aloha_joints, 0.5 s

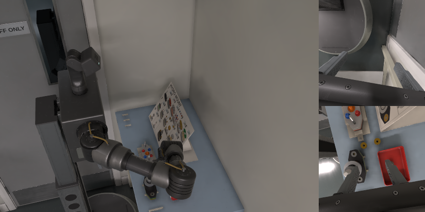R joints 91 45 -114 133 -53 -13 80, 371 -199 994, 0 31 -95, 100 0 0, 61. L joints -38 10 -10 84 0 -39 2, 71 274 588, 9 0 -100, 21 98 2, 110. Torso joints 866. Camera 112 -1164 2381, 18 71 -68, 97 -26 -1
[-0.668, 0.166, -0.178, 1.459, 0.000, -0.684, 0.028, 1.00, 1.586, 0.785, -1.998, 2.314, -0.924, -0.232, 1.401, 0.56, 0.866]

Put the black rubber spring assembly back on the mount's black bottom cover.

[-0.668, 0.167, -0.177, 1.460, -0.002, -0.685, 0.029, 1.00, 1.340, 1.156, -2.043, 2.283, -0.643, -0.204, 0.867, 0.71, 0.865]
